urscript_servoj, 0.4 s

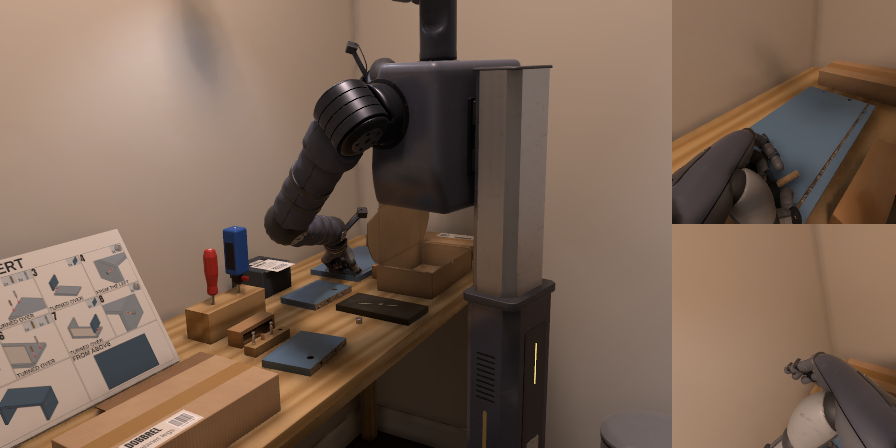R joints 76 49 -59 136 38 -102 142, 527 -161 445, 63 50 -60, 58 -81 -7, 96, tips 15 -12 123, 21 106 124, 4 106 125, -13 107 122, -28 104 102. L joints 46 -4 -83 59 28 -30 71, 504 -225 12, -16 -50 -85, -95 31 -1, 12, tips 18 -28 106, 18 -66 107, 6 -44 74, -10 -40 66, -22 -39 60. Torso joints 747. Base. Camera -713 1053 569, 69 -69 -23, -71 -70 -4
servoj([1.3319, 0.8603, -1.0262, 2.3650, 0.6609, -1.7750, 2.4778]) # right
rq_move(0) # right
set_thumb([0.015, -0.012, 0.123]) # right
set_index([0.021, 0.106, 0.124]) # right
set_middle([0.004, 0.106, 0.125]) # right
set_ring([-0.013, 0.107, 0.122]) # right
set_little([-0.028, 0.104, 0.102]) # right
servoj([0.7973, -0.0692, -1.4554, 1.0301, 0.4821, -0.5312, 1.2383]) # left
rq_move(223) # left
set_thumb([0.018, -0.028, 0.106]) # left
set_index([0.018, -0.066, 0.107]) # left
set_middle([0.006, -0.044, 0.074]) # left
set_ring([-0.010, -0.040, 0.066]) # left
set_little([-0.022, -0.039, 0.060]) # left
set_torso([0.747])
set_base([0.000, 0.000, 0.0000])

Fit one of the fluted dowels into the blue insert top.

servoj([1.3316, 0.8612, -1.0259, 2.3627, 0.6614, -1.7724, 2.4763]) # right
servoj([0.8015, -0.0860, -1.4617, 1.0271, 0.4405, -0.5893, 1.2453]) # left
rq_move(221) # left
set_thumb([0.016, -0.028, 0.107]) # left
set_index([0.017, -0.066, 0.108]) # left
set_middle([0.006, -0.044, 0.075]) # left
set_ring([-0.010, -0.041, 0.066]) # left
set_little([-0.021, -0.039, 0.060]) # left
set_base([0.000, 0.000, -0.0004])
